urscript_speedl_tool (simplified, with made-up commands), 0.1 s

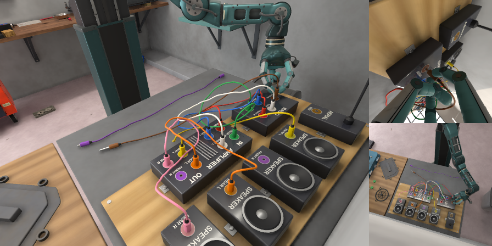R 268 359 604, -11 60 -79, -12 -80 -59, 21, tips 0 29 106, 11 6 151, -12 7 150. Base. Camera 436, -5 61 79, 100 8 0

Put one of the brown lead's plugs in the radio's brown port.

speedl(in_tool([-0.004, -0.010, 0.009, 0.00, 0.00, 0.00]), a=5)
rq_move(246)
set_thumb([0.000, 0.000, 0.000])
set_index([0.000, 0.000, 0.000])
set_middle([0.000, 0.000, 0.000])
set_base([0.000, 0.000, 0.00])
